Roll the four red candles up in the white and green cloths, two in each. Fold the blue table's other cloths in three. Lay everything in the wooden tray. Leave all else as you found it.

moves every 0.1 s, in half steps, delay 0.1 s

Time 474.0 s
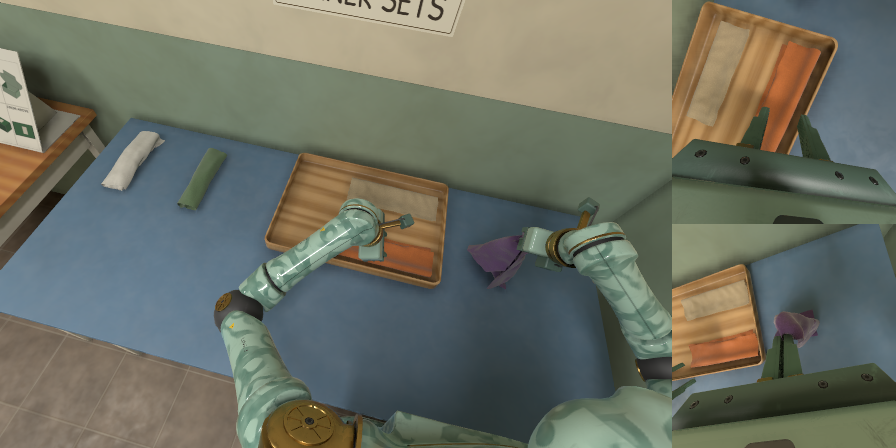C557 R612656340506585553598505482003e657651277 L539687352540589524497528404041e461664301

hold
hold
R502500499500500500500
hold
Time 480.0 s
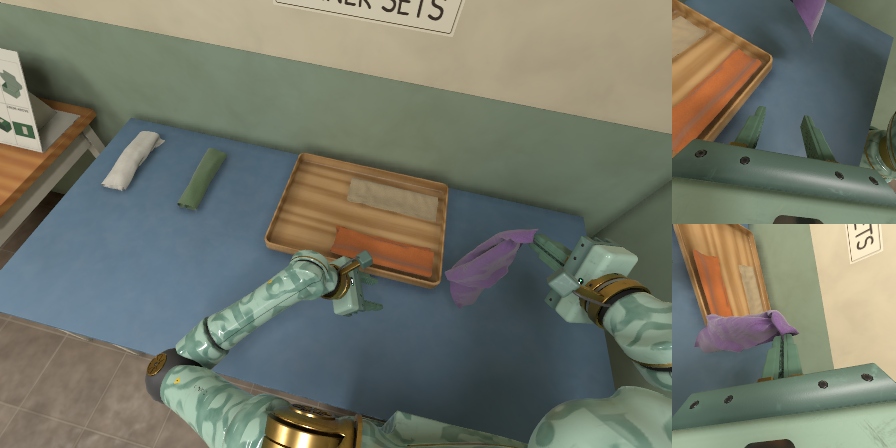C557 R589616319489550586511415551002e659618284 L533685319570571509513500401050e438665274

hold
hold
hold
hold
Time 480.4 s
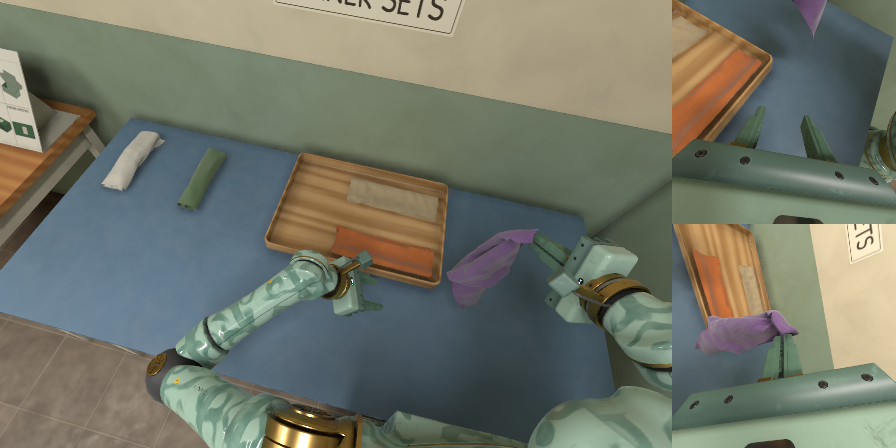C557 R589616319489550586511415551002e659618284 L533685319570571509513500401050e438665274

hold
hold
hold
hold
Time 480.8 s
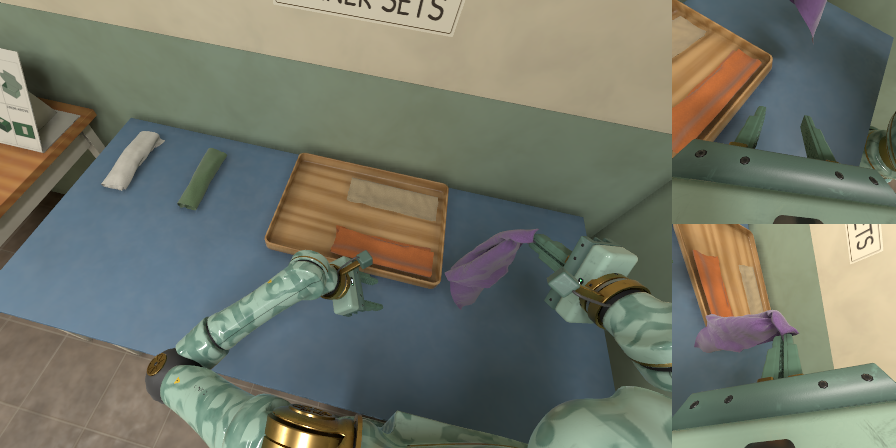C557 R589616319489550586511415551002e659618284 L533685319570571509513500401050e438665274

hold
hold
hold
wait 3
B493502500
